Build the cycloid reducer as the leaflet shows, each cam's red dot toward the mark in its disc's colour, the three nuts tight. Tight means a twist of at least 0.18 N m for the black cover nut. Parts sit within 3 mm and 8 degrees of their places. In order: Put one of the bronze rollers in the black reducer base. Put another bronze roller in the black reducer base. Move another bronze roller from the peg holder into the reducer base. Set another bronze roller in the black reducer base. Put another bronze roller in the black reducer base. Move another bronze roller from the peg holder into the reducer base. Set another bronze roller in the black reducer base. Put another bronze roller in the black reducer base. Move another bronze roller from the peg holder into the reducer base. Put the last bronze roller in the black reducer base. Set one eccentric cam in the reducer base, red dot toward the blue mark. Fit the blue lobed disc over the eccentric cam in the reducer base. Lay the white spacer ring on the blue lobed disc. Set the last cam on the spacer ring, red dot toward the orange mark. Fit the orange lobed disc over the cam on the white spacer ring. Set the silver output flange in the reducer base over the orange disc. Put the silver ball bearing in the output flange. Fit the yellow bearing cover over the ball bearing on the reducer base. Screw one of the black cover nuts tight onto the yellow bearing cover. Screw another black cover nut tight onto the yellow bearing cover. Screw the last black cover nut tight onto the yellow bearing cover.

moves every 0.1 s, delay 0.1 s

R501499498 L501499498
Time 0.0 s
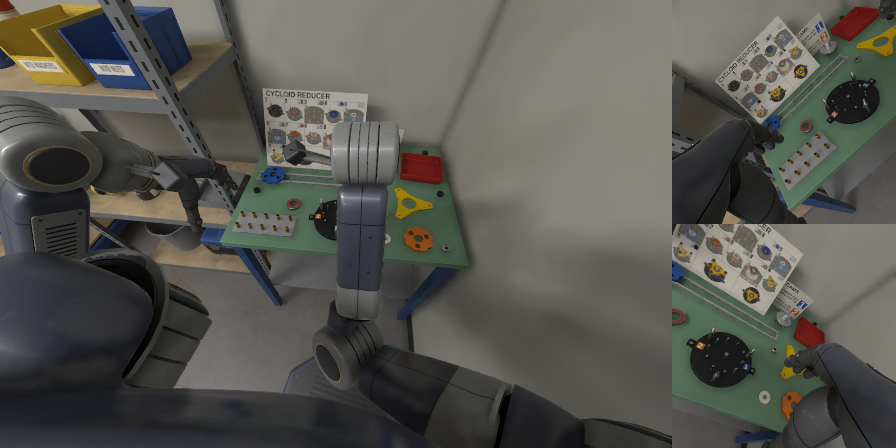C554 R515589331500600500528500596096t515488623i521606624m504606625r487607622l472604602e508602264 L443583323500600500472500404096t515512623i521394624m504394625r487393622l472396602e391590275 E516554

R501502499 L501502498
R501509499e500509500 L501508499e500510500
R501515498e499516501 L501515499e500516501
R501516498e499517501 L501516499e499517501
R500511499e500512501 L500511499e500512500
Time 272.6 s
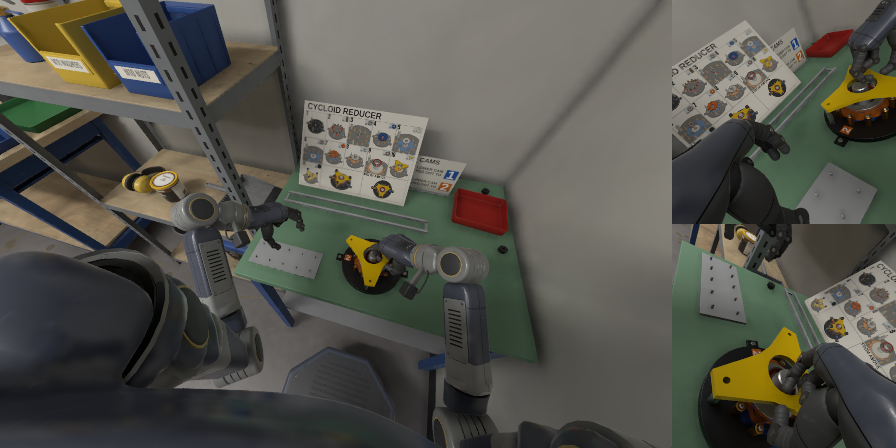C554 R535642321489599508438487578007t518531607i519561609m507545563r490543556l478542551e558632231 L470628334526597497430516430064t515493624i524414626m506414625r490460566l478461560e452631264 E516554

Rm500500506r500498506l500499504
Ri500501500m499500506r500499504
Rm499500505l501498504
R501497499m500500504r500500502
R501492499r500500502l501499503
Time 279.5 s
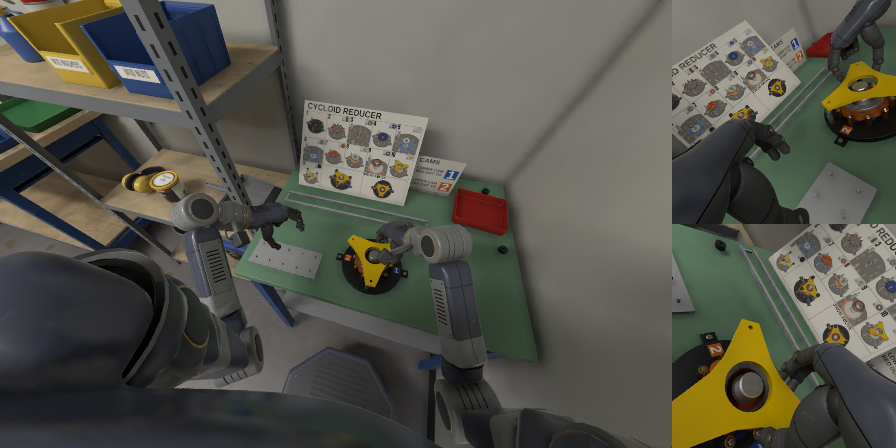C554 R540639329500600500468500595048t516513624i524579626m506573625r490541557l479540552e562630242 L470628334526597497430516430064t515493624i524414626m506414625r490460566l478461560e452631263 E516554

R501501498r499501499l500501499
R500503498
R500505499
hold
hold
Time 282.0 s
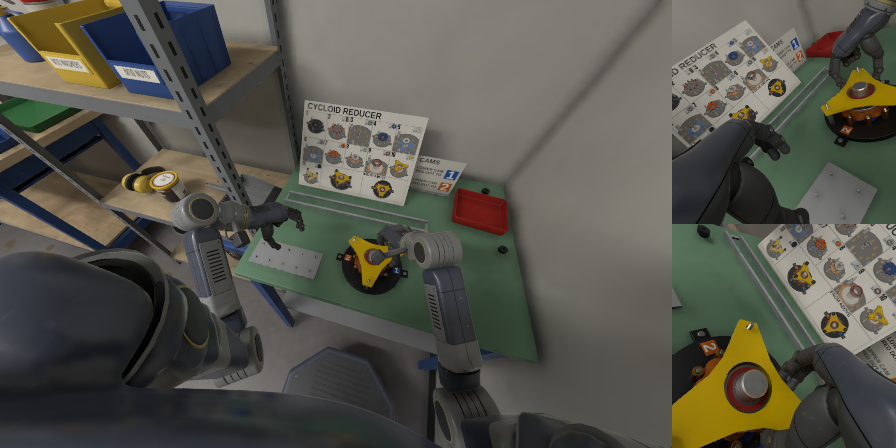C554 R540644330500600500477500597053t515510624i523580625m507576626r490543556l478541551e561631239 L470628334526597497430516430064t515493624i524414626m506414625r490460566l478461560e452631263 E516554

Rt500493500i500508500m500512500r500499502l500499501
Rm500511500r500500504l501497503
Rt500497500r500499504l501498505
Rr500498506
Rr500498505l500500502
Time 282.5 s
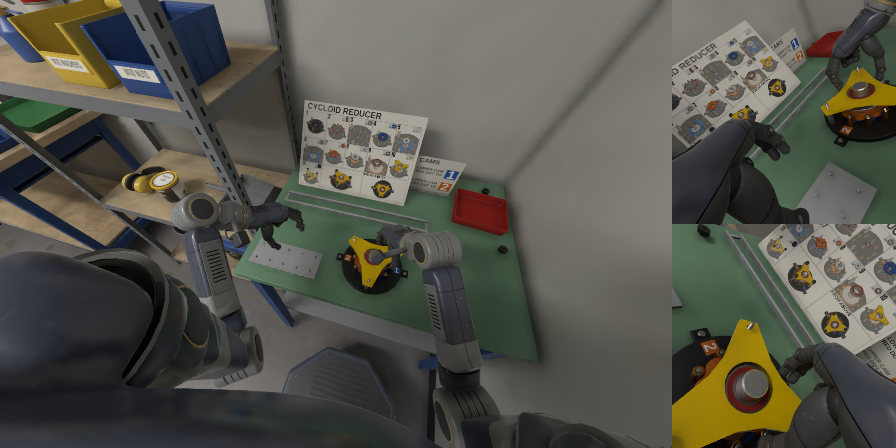C554 R540644330500600500477500597068t514504624i523588625m507588626r490541561l479539556e561631239 L470628334526597497430516430064t515493624i524414626m506414625r490460566l478461560e452631263 E516554

R500497499r500499504l500500502
R500492499
R505488499500501500500t501509500i500492500m500492500r500500502l501500503
R514486500500504500500t501512500i500488500m500488500
R527488502500508500500t500512500i500488500m500488500
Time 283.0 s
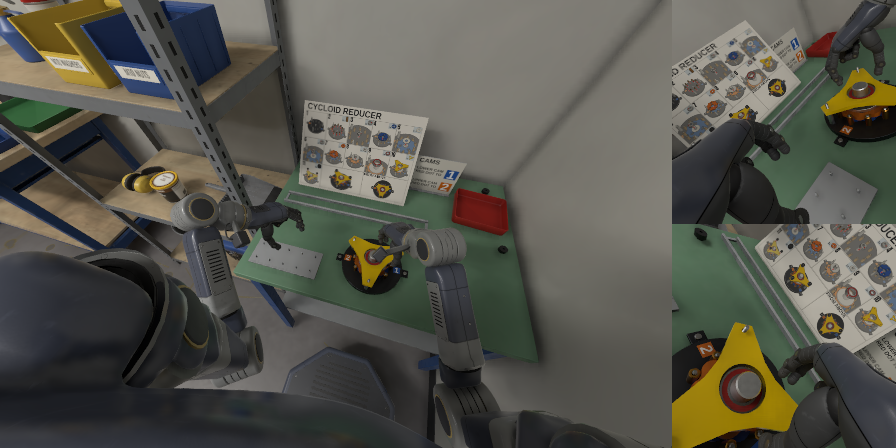C554 R543640330500600500480500598054t515512624i523581625m507581626r490540566l479539559e562631242 L470628334526597497430516430064t515493624i524414626m506414625r490460566l478461560e452631264 E516554

R540491503500511500500t500503500i500495500m500494500
R547494503500513500500t500503500i500497500
R550496503500514500500t500499500i500499500m500499500
R550498503500515500500t500505499i500496499m500496499r500500499
R550500503500515499500t500502500i500499500m500500499
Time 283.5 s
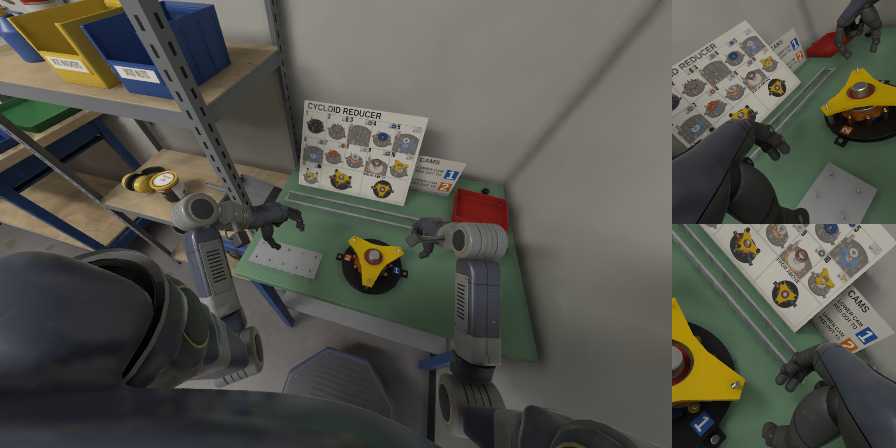C554 R568637332499600500505500600041t515518624i523574625m507573625r490540566l479539559e564630244 L470628334526597497430516430064t515493624i524414626m506414625r490460566l478461560e451631264 E516554

R550501503500515499500i500501500m500501500
R550502503500515500500
R549503503500514500500i500501500
R549503504500514500500
R549504504500515500500
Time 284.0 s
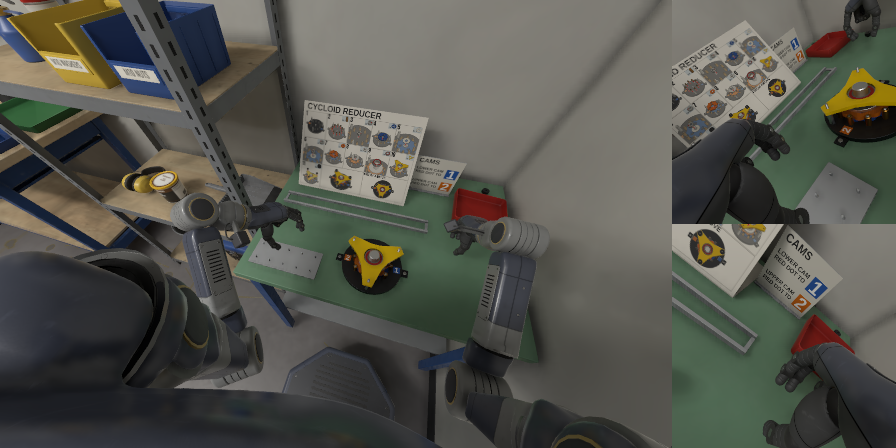C554 R595638335499600499532501595041t515519624i523575625m507574625r490540566l479539559e568628248 L470628334526597497430516430064t515493624i524414626m506414625r490460566l478461560e451631263 E516554

R550505503500515499500
R549506503501514499500
R549507503501514499500
R548509503500514499500
R547511503500514500500
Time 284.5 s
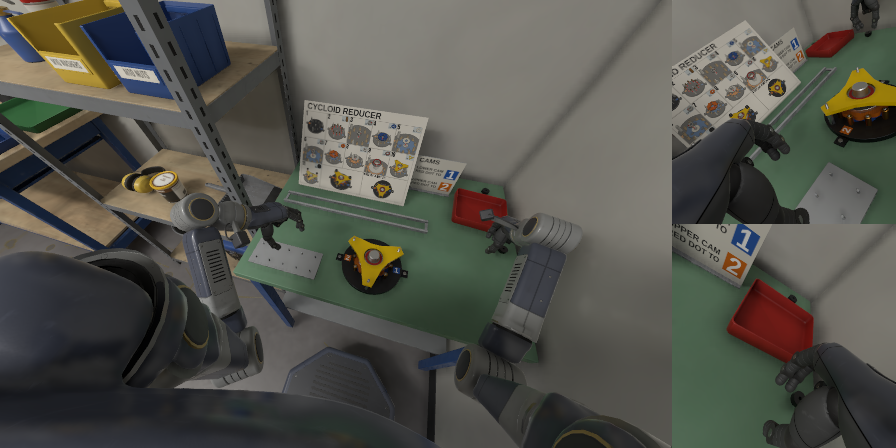C554 R623642337499600500557501582041t515519624i523575625m507574625r490540566l479539559e574625255 L470628334526597497430516430064t515493624i524414626m506414625r490460566l478461560e451631263 E516554

R541513502500513500500
R529515502501509499500
R516512501501505499500
hold
R500500499
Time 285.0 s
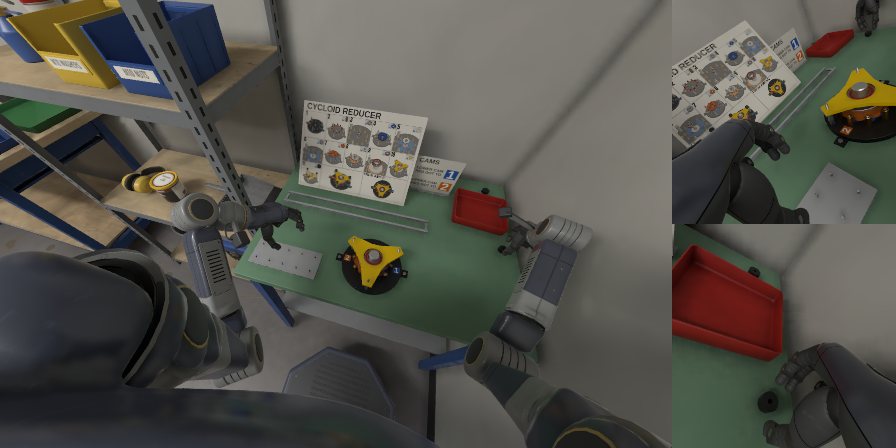C554 R636649338499600500568501573041t515519624i523575625m507574625r490540566l479539559e578622258 L470628334526597497430516430064t515493624i524414626m506414625r490460566l478461560e451631263 E516554

hold
hold
hold
R499504503
R498509505500500499500
R499510503
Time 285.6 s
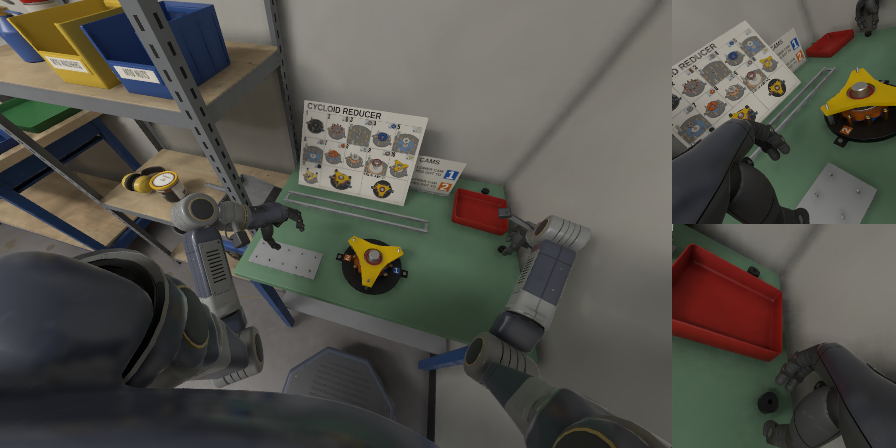C554 R636650339499600500568500573041t515519624i523575625m507574625r490540566l479539559e578623258 L470628334526597497430516430064t515493624i524414626m506414625r490460566l478461560e451631263 E516554

R499509500
R500509499
R500509499t500504500i500496500m500496500
Rt500505500i500495500m500495500
Rt500505500i500495500m500495500
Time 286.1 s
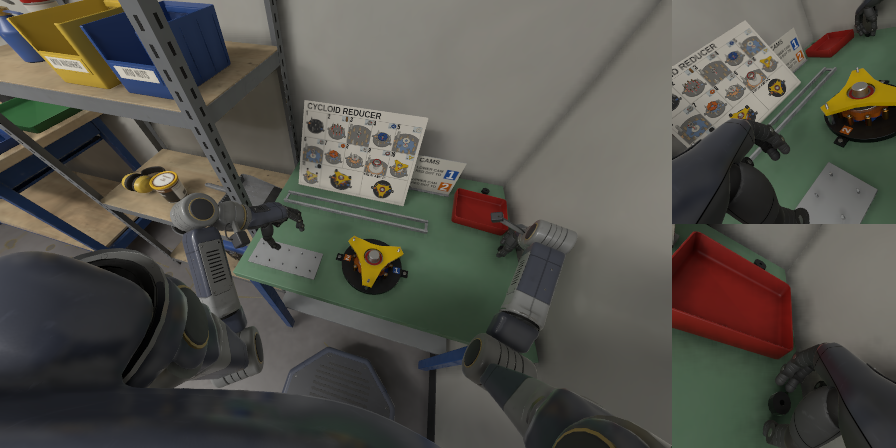C554 R636656340500600500568500573036t515521624i523572625m507572625r490540566l479539559e577623257 L470628334526597497430516430064t515493624i524414626m506414625r490460566l478461560e451631263 E516554

Rt500505500i500495500m500495500
Rt500504500i500495500m500495500
Rt500504500i500495500m500495500
Rt500505500i500495500m500495500
R499500499t500505500i500495500m500495500
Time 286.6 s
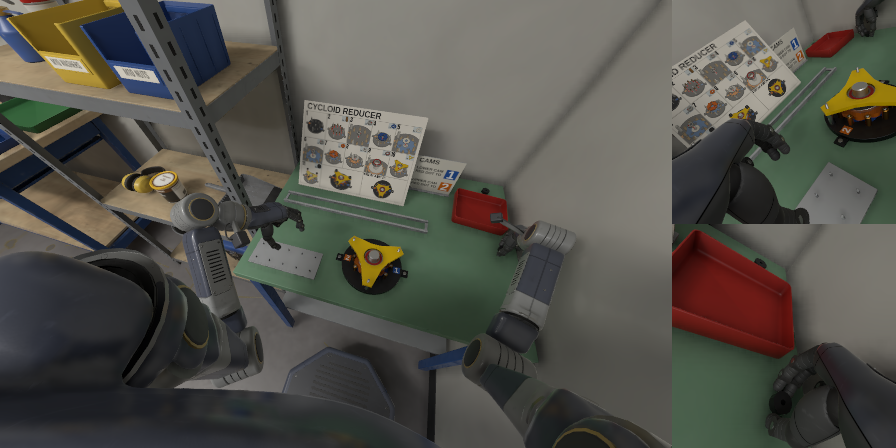C554 R636656340500600500568500573022t515527625i524564625m507564625r490540566l479539559e577623257 L470628334526597497430516430064t515493624i524414626m506414625r490460566l478461560e451631263 E516554

Rt499500500i500495500m500499500
Ri500497500
Rt501512496i499496498m499494497r500500499l500500499
R500500499t502522493i499493497m499490496r500500497l500500497
R500499499t502523493i499492497m499489496l501500497
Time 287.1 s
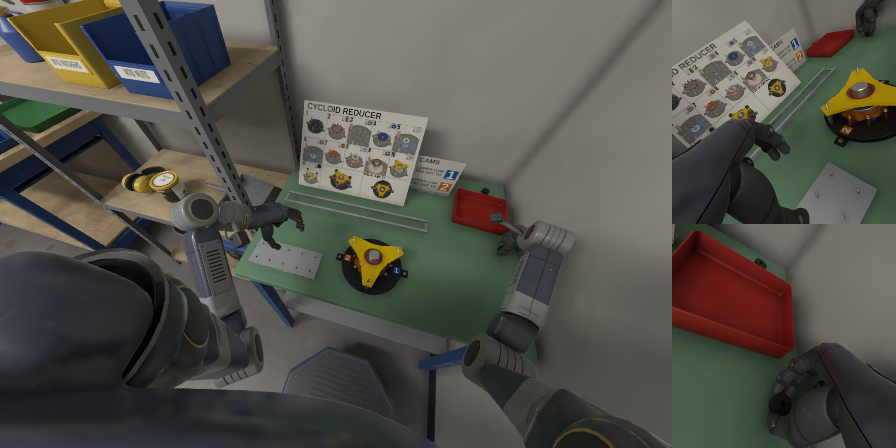C554 R636656340500600500568500573019t515528625i524560625m506563625r490540565l479539559e577623257 L470628334526597497430516430064t515493624i524414626m506414625r490460566l478461560e451631263 E516554

R500495499t502521494r500500497l501501497
R499490499m500489495r500500497l501501497
R492485499500495500500t501519494i498491497m500488495
R482481498500489500500r500500497l500500498
R468480496500481500500
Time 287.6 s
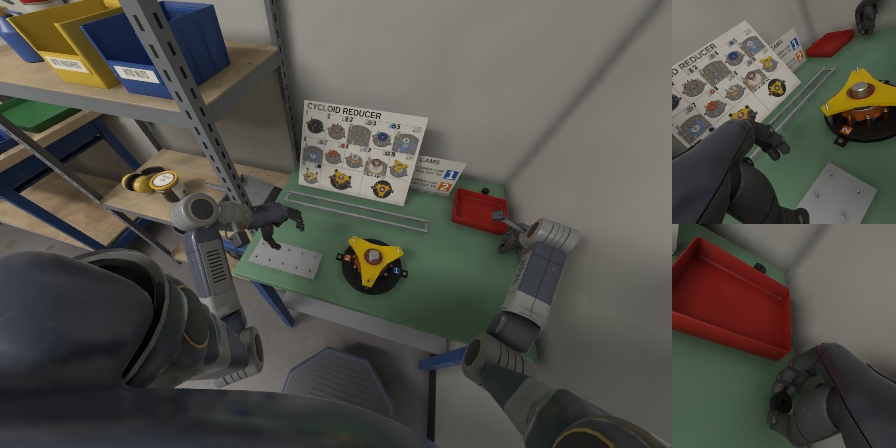C554 R634651339500600500564500577016t516531624i524560625m506563626r490540560l479540554e577623256 L470628334526597497430516430064t515493624i524414626m506414625r490460566l478461560e451631263 E516554

R456479495500473500500t501520493m500487495r500501497l500501498
R450481495500469500500t501523491i498490496m500486494
R448483495500468501500t502526490i498488496m499485493
R448486495500467501500t502527489m499484492r500501499l500501499
R448487494499467501500i498489496
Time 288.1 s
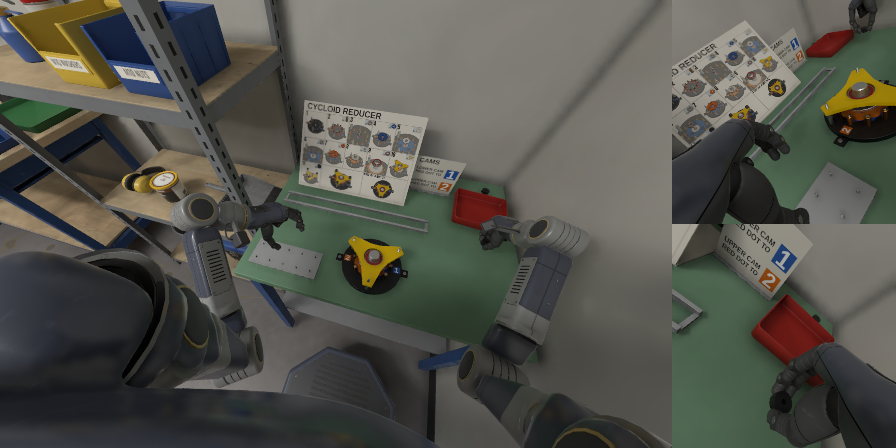C554 R609641337501600500517500599014t516532624i524559625m506563626r490541557l479541552e573626252 L470628334526597497430516430064t515493624i524414626m506414625r490460566l478461560e451631263 E516554

R448488494499467501500t501526490r499501499
R447489495500467501500
R447490495500467501500
R448491494500467500500i498491496r500501499
R448492495500467500500
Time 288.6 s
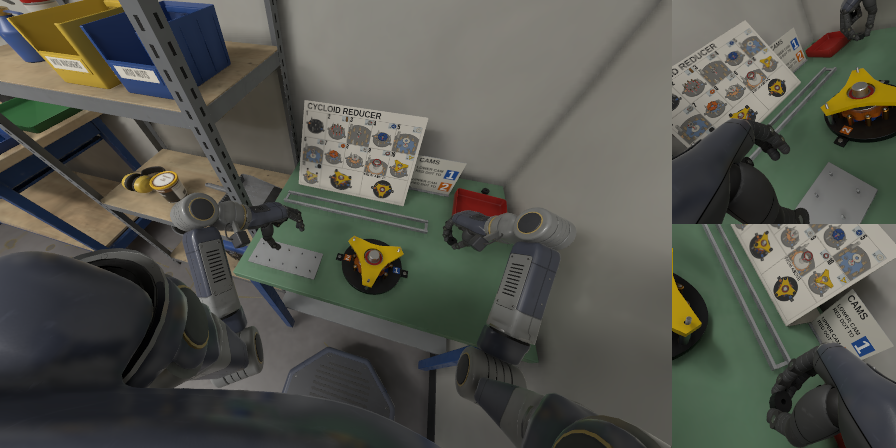C554 R581635335501600500456500590014t517532624i523558624m507563626r490542556l478542551e573626253 L470628334526597497430516430064t515493624i524414626m506414625r490460566l478461560e451631263 E516554

R448494495499468501500e504495511
R448497494499468501500
R452500494500469501500
R462505496500476501500
R475508497500485501500
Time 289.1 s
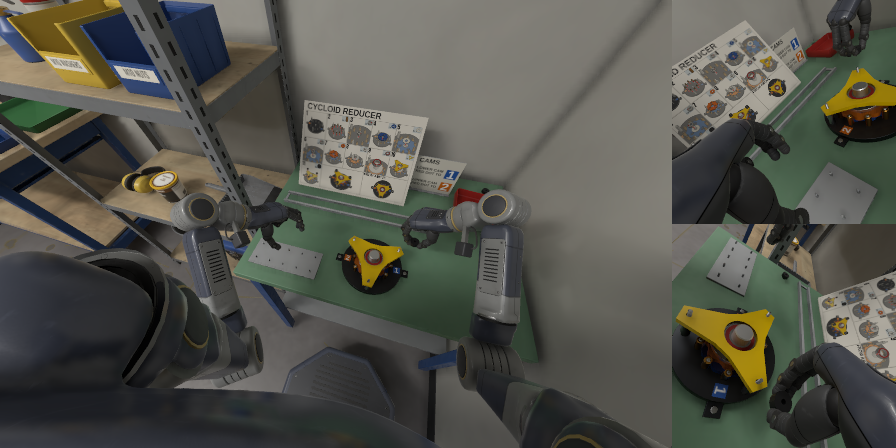C554 R553634332501600500413500549014t517531624i522558624m507563626r490543556l478542551e573623259 L470628334526597497430516430064t515493624i524414626m506414625r490460566l478461560e452631263 E516554

R487506497500492501500t499523491i500493498m499485493
Rt498518494i500495499m499487495
R500500499
Rr500501500
R501500499m500486494
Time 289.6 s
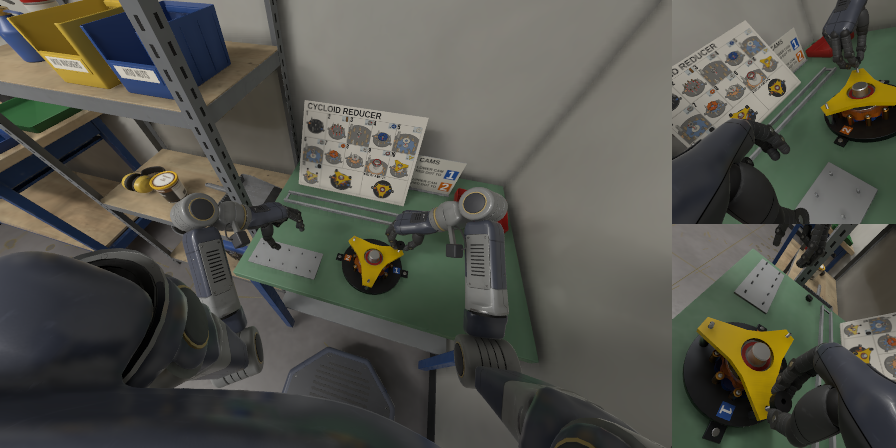C554 R548636332500600500408500540014t516531624i523558625m506564626r490543556l478542551e573623259 L470628334526597497430516430064t515493624i524414626m506414625r490460566l478461560e452631263 E516554

R502502499
R502504498500501500500
R502505498
R501505499
R500506499
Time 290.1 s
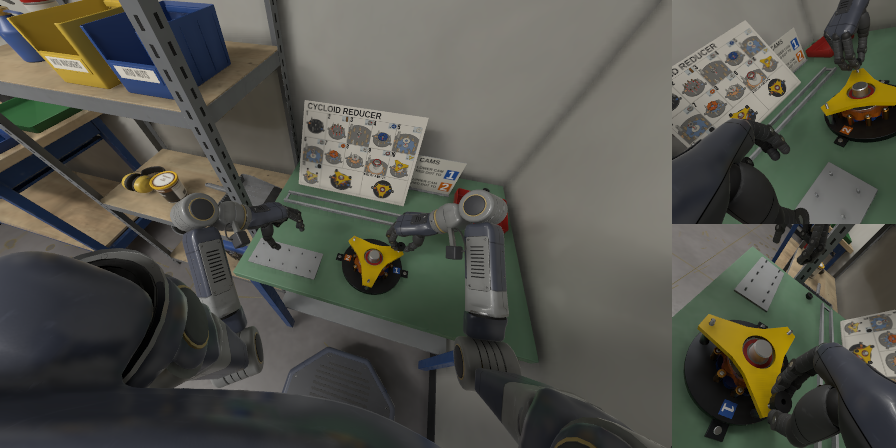C554 R549638331500600500409500541015t515531624i523558625m507564626r490543556l478542551e572624258 L470628334526597497430516430064t515493624i524414626m506414625r490460566l478461560e452631263 E516554

R500506499
hold
R501501500t500520493
Rt501523492i498492497m499485493
Rt501526490i498490496m498484492
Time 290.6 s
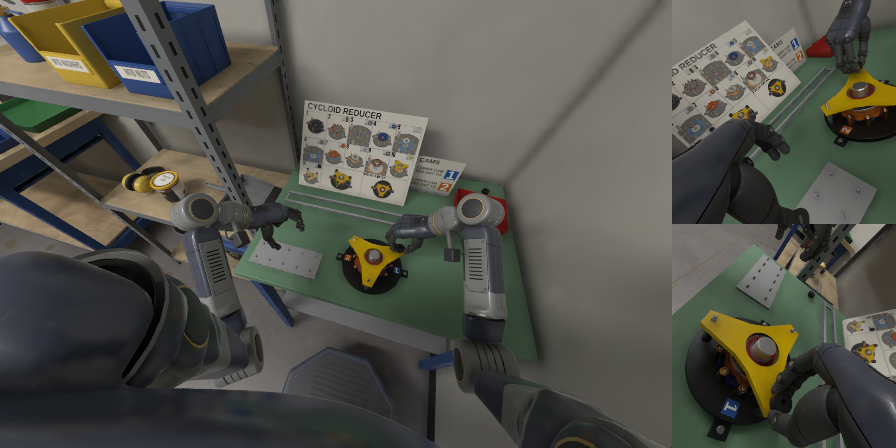C554 R549640331500600500408500540016t515531624i524560625m507563626r490543556l478542551e572624257 L470628334526597497430516430064t515493624i524414626m506414625r490460566l478461560e452632264 E516554

R501501500500503500500t502531487i498487495m498481491
R501501500500517499500t503535484i497485494m499480490
R501501500500531498500m500479490
R501501500500538498500
R501501500501537499500t502528489i498488496m497484493
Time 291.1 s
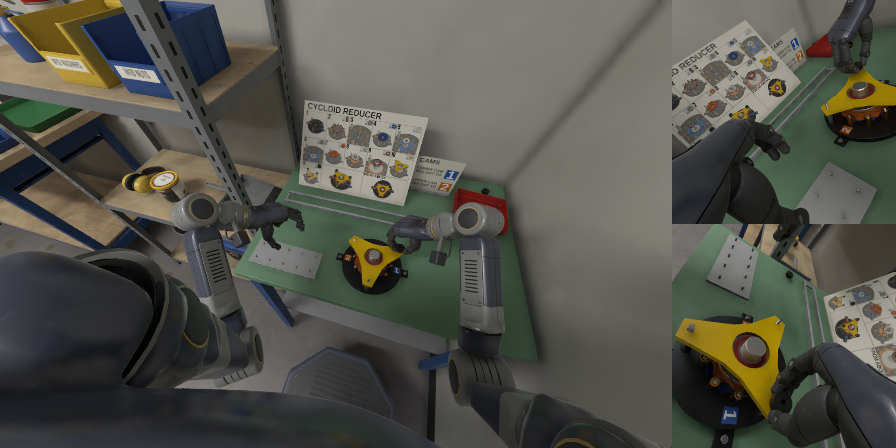C554 R549640331501600499430501572015t514531624i524559625m510563626r490543556l478542551e568628250 L470628334526597497430516430064t515493624i524414626m506414625r490460566l478461560e452631264 E516554

R501501499501523499500t502510498i499496499m497494498
Rt502500500i500502500m498500500
R502501500500502500500t501498500i500503500m500501500
Rt501497500i500504500m500503500
Rt500497499i500504500m500504499
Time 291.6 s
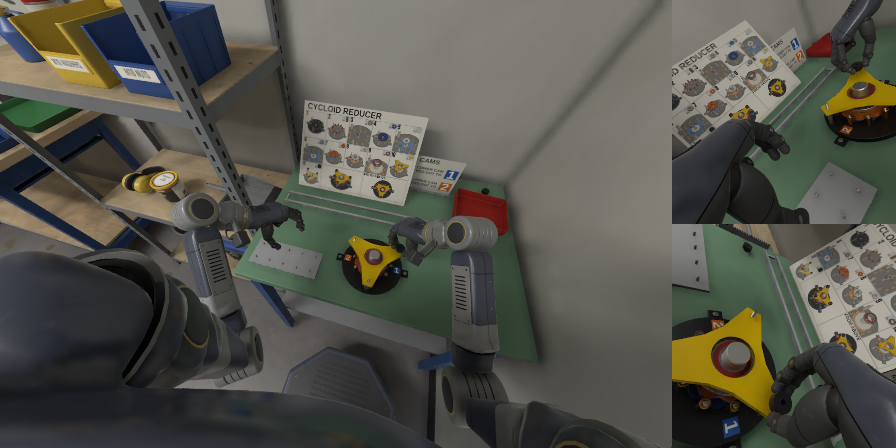C554 R549640332502600500447501585021t515528625i525563625m509566626r490543556l478542551e565629246 L470628334526597497430516430064t515493624i524414626m506414625r490460566l478461560e452631264 E516554

Rt500492499i500510500m499508499r500498503l500500503
Rt500494500i499511500m499506500r500499503l500499503
Ri499506500m499503500r500498506l501498506
Rm499500500r500499504l500499503
Ri500499500l500500503
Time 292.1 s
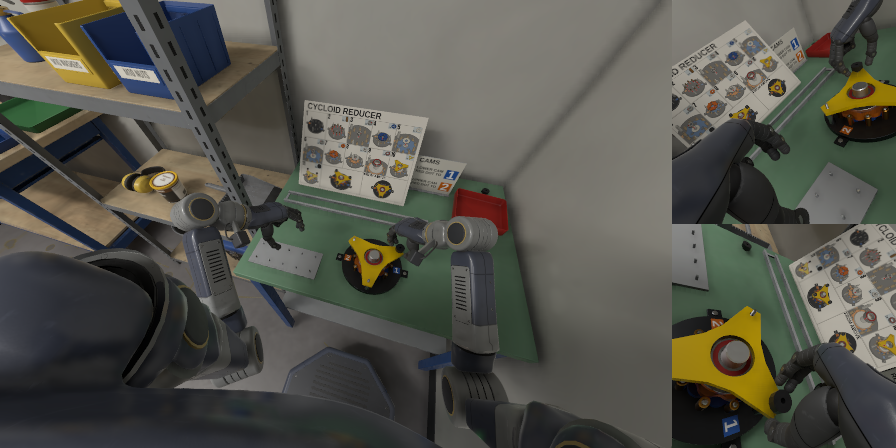C554 R549640332502600500447501585037t515521624i524573625m507572625r490541562l479540556e565629246 L470628334526597497430516430064t515493624i524414626m506414625r490460566l478461560e452631263 E516554

Rr500500502l500500502
Rr500500502
Rr500500502
Rr500500502l500500501
R499499500
R497499504500500501500r500499501l501499501
R494498508500500502500
R491498506
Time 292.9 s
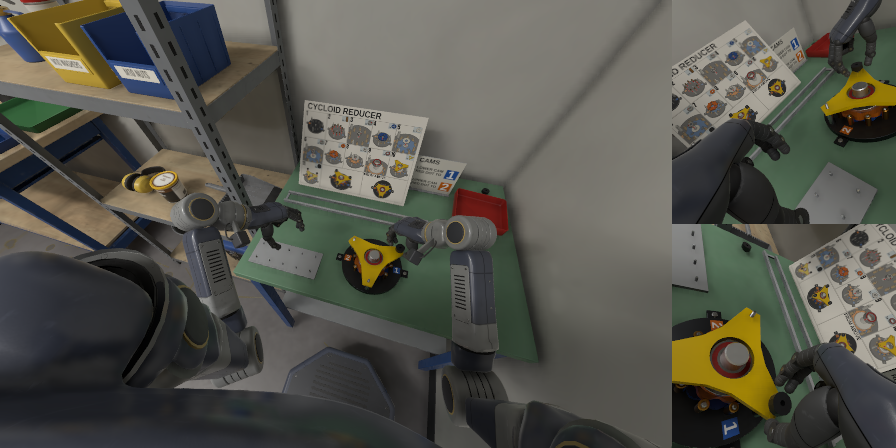C554 R548640332501600500447501585037t515521624i524573625m507572625r490541566l478539559e565629247 L470628334526597497430516430064t515493624i524414626m506414625r490460566l478461560e452631264 E516554

R489499502
R488499502t502505499
R489499505t503508499
R491499509t503511499
R495499512t501514499
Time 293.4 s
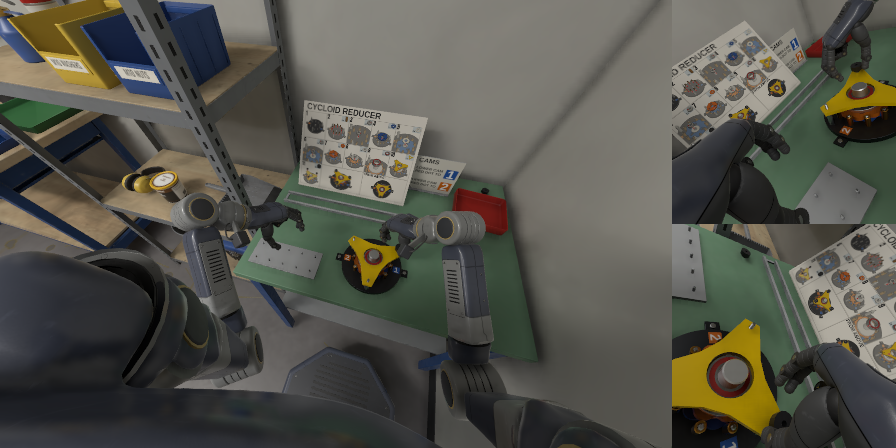C554 R543640336500600499447501585045t517513625i524573625m507572625r490540566l479539560e565628251 L470628334526597497430516430064t515493624i524414626m506414625r490460566l478461560e451631264 E516554

R501500513t497515499
R506500511
R511499506t493505499
R512499501t495499500
R512500496t496496500
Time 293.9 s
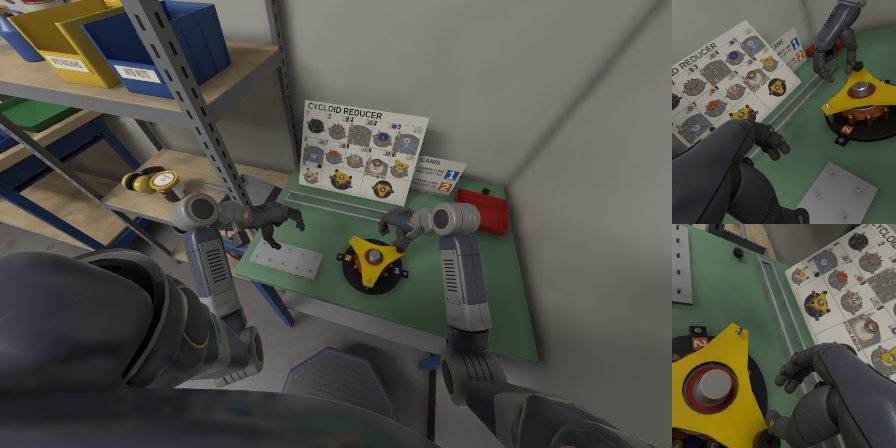C554 R544640340500600500447500585027t517530623i524573625m507572625r490540566l479539560e567627254 L470628334526597497430516430064t515493624i524414626m506414625r490460566l478461560e452631263 E516554

R510500492t497493501
R507500488t499491501
R504501486t501488502
R499501485t503486502
R494500487t506487502
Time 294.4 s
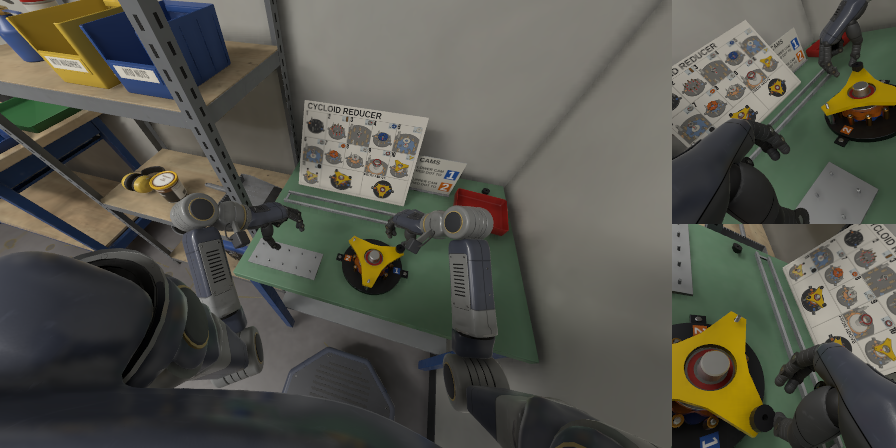C554 R549640337500600500447500585031t509526623i524573625m507572625r490540566l479539560e566628250 L470628334526597497430516430064t515493624i524414626m506414625r490460566l478461560e451631263 E516554

R490500491t508492501
R487501495t508497501
R488500501t505501500
R490500506t503504500
R494500509t501505500
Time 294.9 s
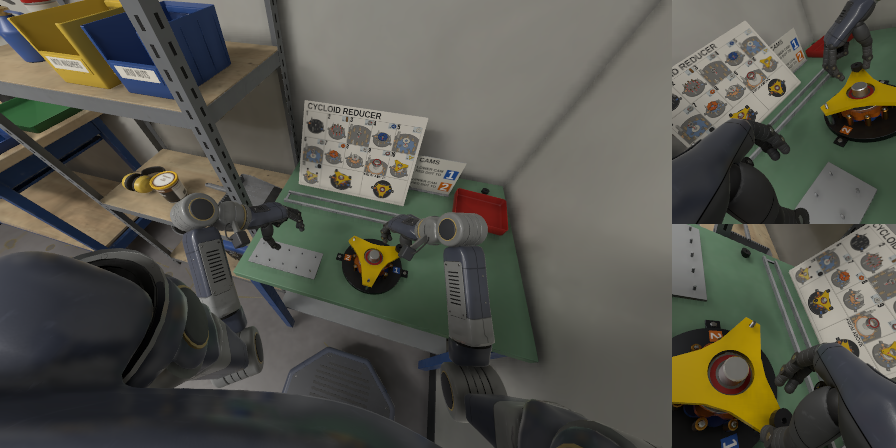C554 R544640335500600500447500585044t517514625i524573625m507572625r490540566l479539560e565629249 L470628334526597497430516430064t515493624i524414626m506414625r490460566l478461560e452631264 E516554

R497499510t499508500
R501499511t497510500
R505499510t494510499
R510499507t492509499
R514500503t490505499
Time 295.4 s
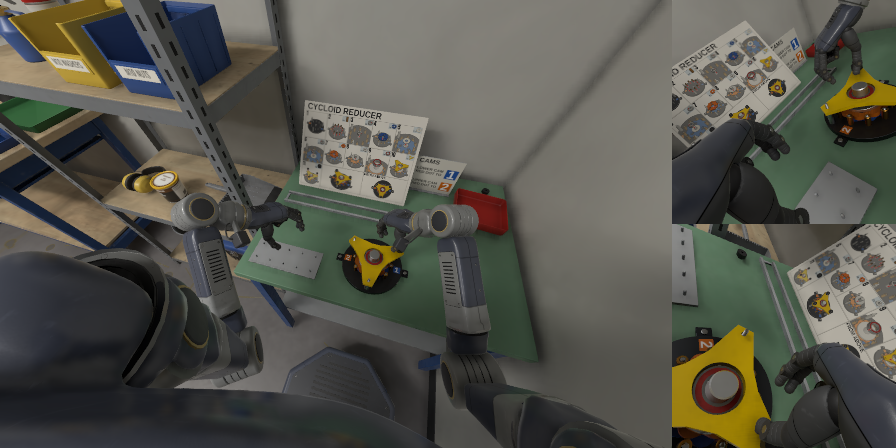C554 R543640340500600499447500585037t524520625i524573625m507572625r490540566l479539560e567627254 L470628334526597497430516430064t515493624i524414626m506414625r490460566l478461560e452631264 E516554

R515500498t490500500
R514501492t491495500
R510501488t493491501
R505501486t497488502
R499501485t501487502
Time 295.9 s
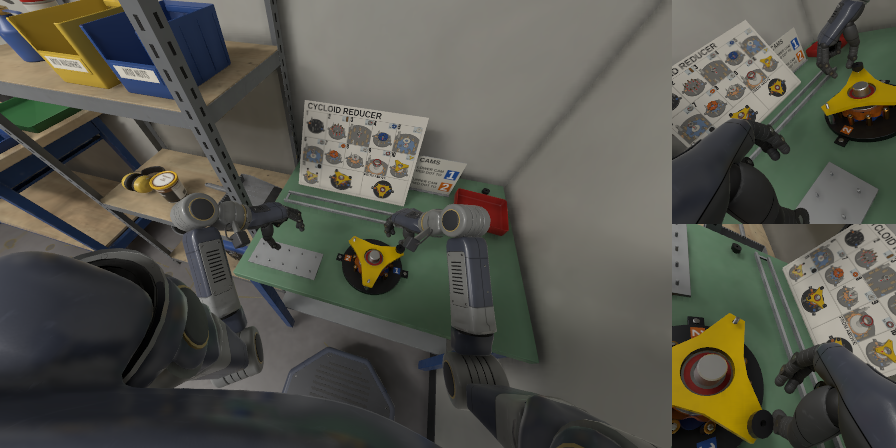C554 R548639338500600500447500585028t509529623i524573625m507572625r490540566l479539560e567628251 L470628334526597497430516430064t515493624i524414626m506414625r490460566l478461560e452631263 E516554

R495501487t504488502
R491501491t507492501
R488500495t509496501
R488500500t509501500
R489500505t508505500
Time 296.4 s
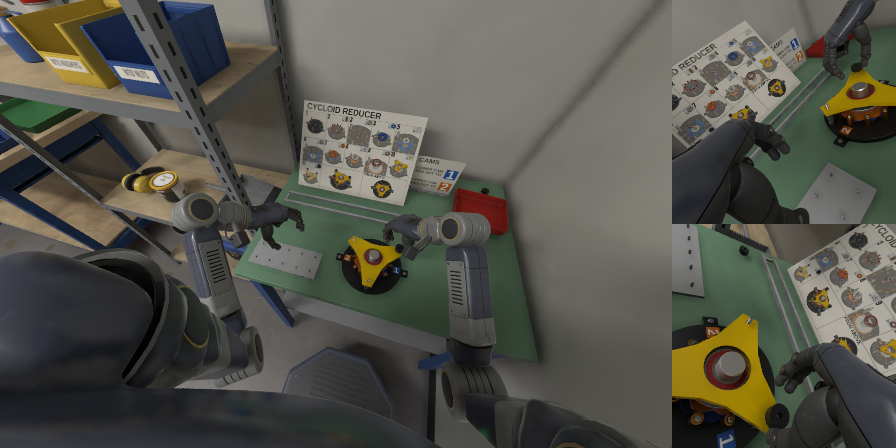C554 R545640334500600500447500585045t511512625i524573625m507572625r490540566l479539560e565629249 L470628334526597497430516430064t515493624i524414626m506414625r490460566l478461560e451631264 E516554

R492500508t506508500
R495499511t503512500
R500499511t499513499
R506499510t496513499
R511500507t494510499
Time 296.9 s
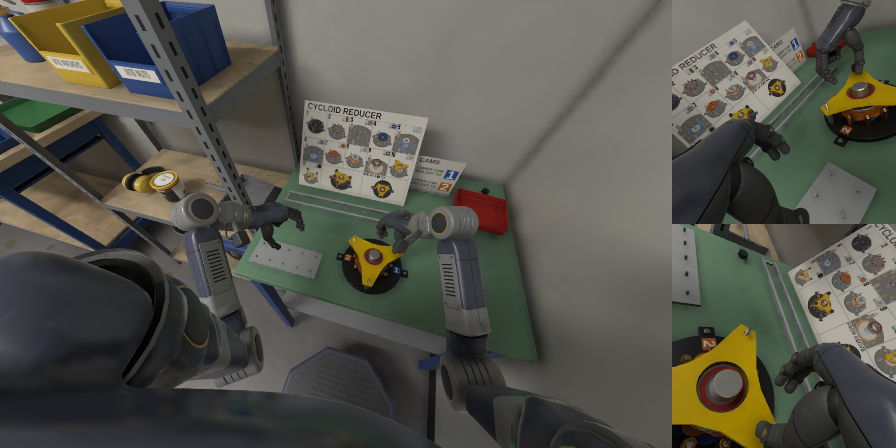C554 R542640339500600499447500585037t523520624i524573625m507572625r490540566l479539560e566627253 L470628334526597497430516430064t515493624i524414626m506414625r490460566l478461560e452631264 E516554

R514500503t492504499
R514500497t491499500
R513500492t491494501
R509501488t493490501
R505501486t496487502
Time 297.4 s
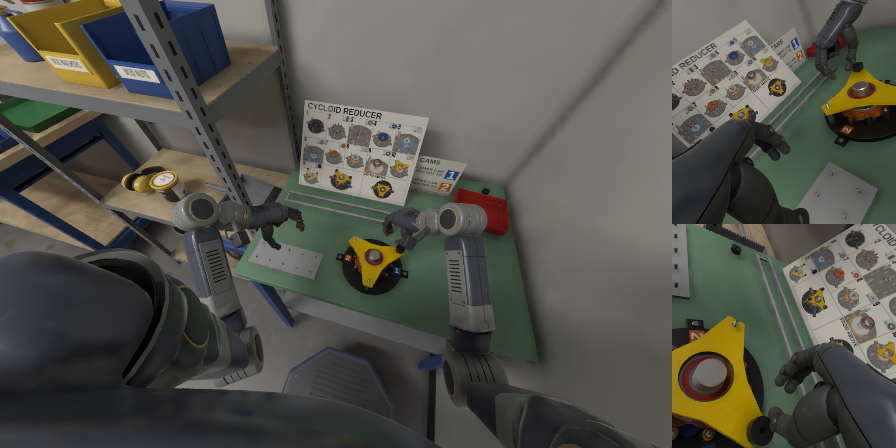C554 R548640339500600500447500585024t513533622i524573625m507572625r490540566l479539560e567627252 L470628334526597497430516430064t515493624i524414626m506414625r490460566l478461560e452631263 E516554

R500501485t500485502
R496501486t504486502
Rt507490502
R497500496t509496501
Rt506501501
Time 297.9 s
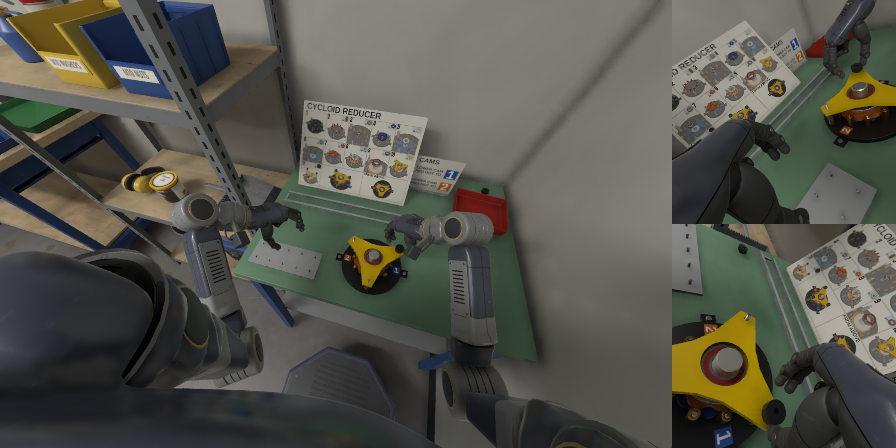C554 R547640334500600500447500585042t512515625i524573625m507572625r490540566l479539560e566629249 L470628334526597497430516430064t515493624i524414626m506414625r490460566l478461560e451631264 E516554

Rt502505500
Rt500506500
Rt500507499
R499500499t500507499
R495500499t500508499
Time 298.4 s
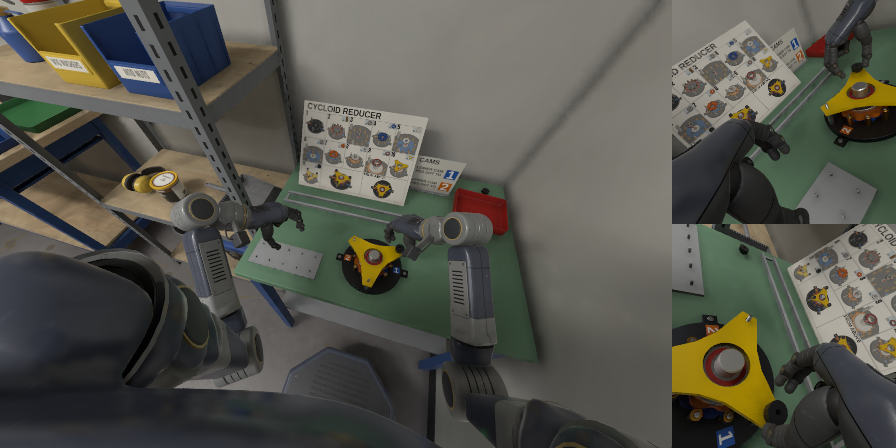C554 R547640334500600500447500585040t515517625i524573625m507572625r490540566l479539560e565629249 L470628334526597497430516430064t515493624i524414626m506414625r490460566l478461560e451631264 E516554

R490500499t500508499
R488500502t501509499
R488500506t502511499
R491499510t501513498
R496499513t499514498
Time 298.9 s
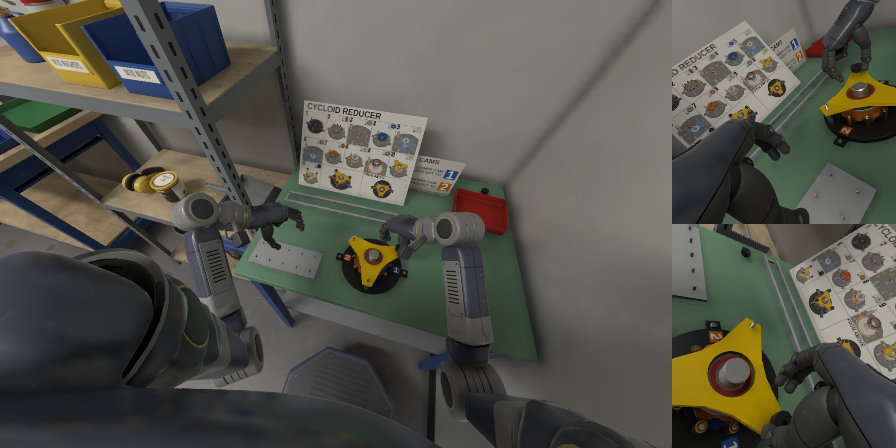C554 R543640336500600499447501585041t518516625i524573625m507572625r490540566l479539560e565628251 L470628335526597497430516430064t515493624i524414626m506414625r490460566l478461560e451632264 E516554

R502499513t496512498
R507499510t494506499
R509500505t496499500
R511500500t498495501
R511500496t499493501
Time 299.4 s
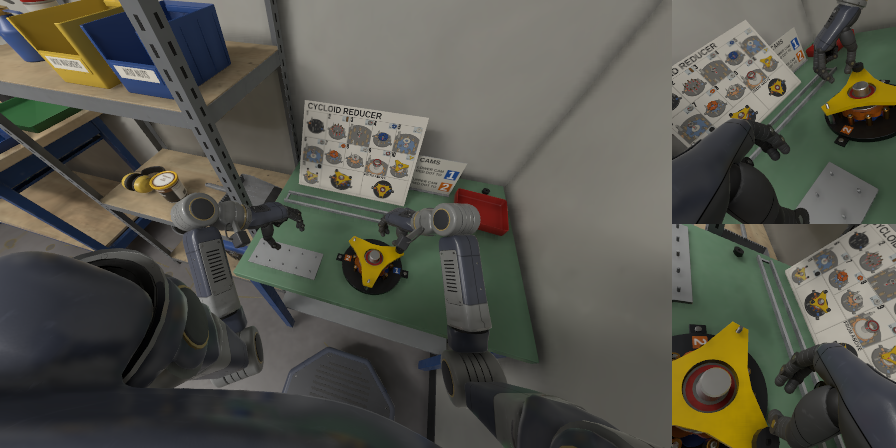C554 R545640340500600500447500585027t514530623i524573625m507572625r490540566l479539560e567627253 L470628334526597497430516430064t515493624i524414626m506414625r490460566l478461560e452631263 E516554

R510500492t499491502
R507500488t500489502
R504501485t502486502
R499501485t504486502
R493500487t506488502
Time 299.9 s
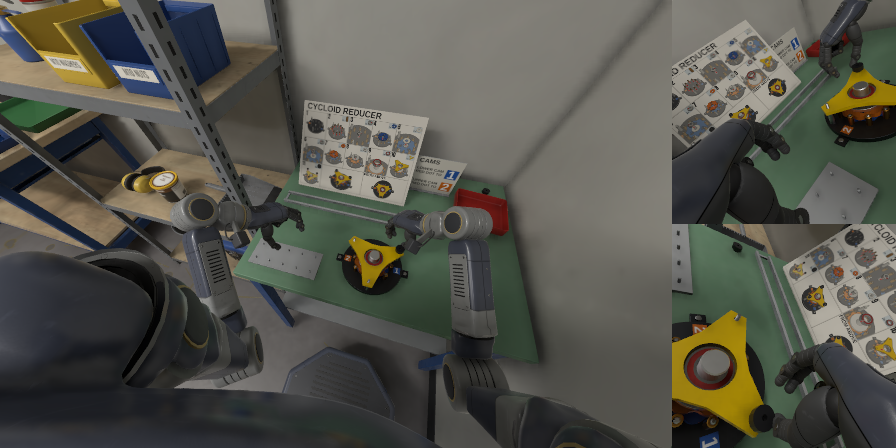C554 R549640336500600500447500585034t509523623i524573625m507572625r490540566l479539560e566628249 L470628334526597497430516430064t515493624i524414626m506414625r490460566l478461560e451631263 E516554

R489500491t507494501
R488500496t506499500
R489501502t504502500
R490500505t502504500
R493499508t500505500
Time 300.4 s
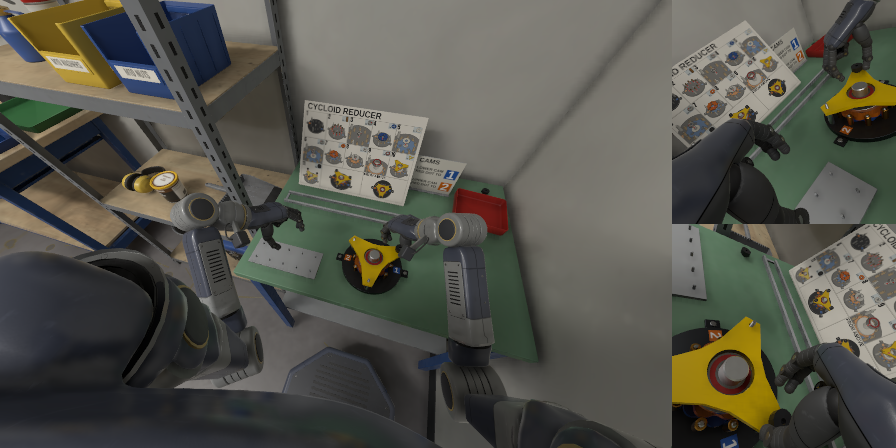C554 R544641335500600500447500585044t518513625i524573625m507572625r490540566l479539560e565628249 L470628334526597497430516430064t515493624i524414626m506414625r490460566l478461560e452631264 E516554

R497499511t499508500
R501499511t497510499
R506499510t494511499
R511499508t492509499
R515500504t490505499
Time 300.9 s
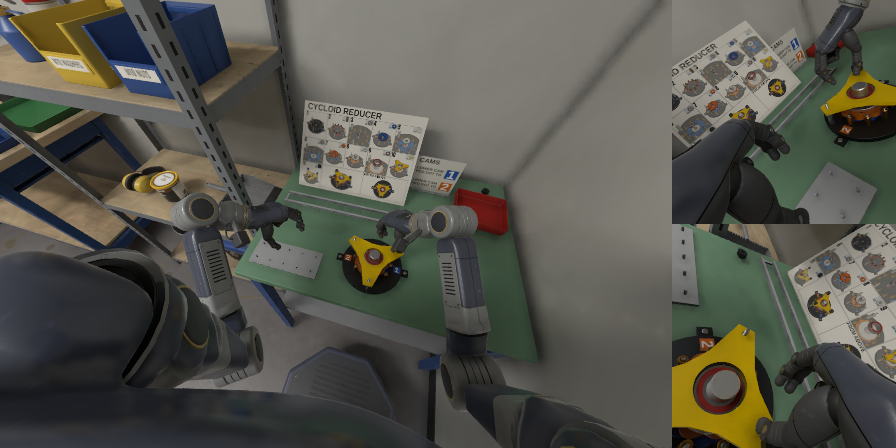C554 R543640340500600500447500585033t523524624i524573625m507572625r490540566l479539560e567627254 L470628334526597497430516430064t515493624i524414626m506414625r490460566l478461560e452631264 E516554

R518501500t489499500
R518501495t490495500
R515500488t494492501
R509499483t500494501
R499500481t504496501
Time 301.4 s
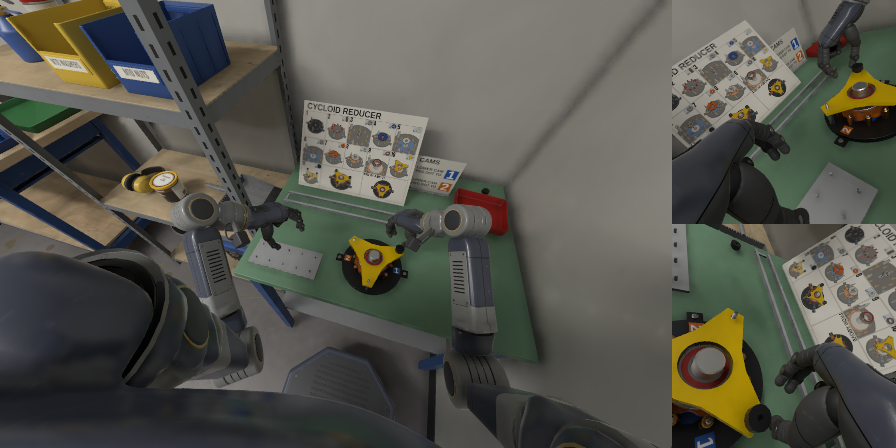C554 R550640338500600500447500585033t510524624i524573625m507572625r490540566l479539560e566628250 L470628334526597497430516430064t515493624i524414626m506414625r490460566l478461560e451631263 E516554

R493500483500499500500
R495500489500492500500t503499500
R499500495500485500500
R502500498500482500500
R501500498499483500500
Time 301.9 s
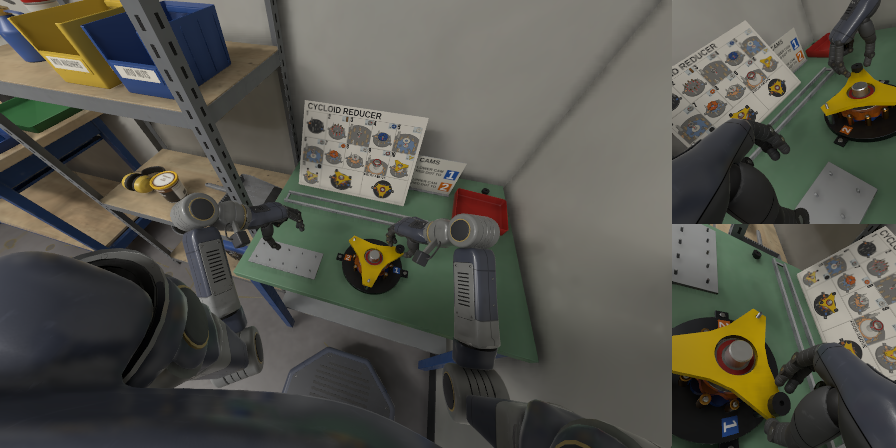C554 R549641332500600500435500576036t515521624i524573625m507572625r490540566l479539560e567628249 L470628334526597497430516430064t515493624i524414626m506414625r490460566l478461560e452631264 E516554

R501499498500490500500
hold
R500499498500499500500
hold
hold
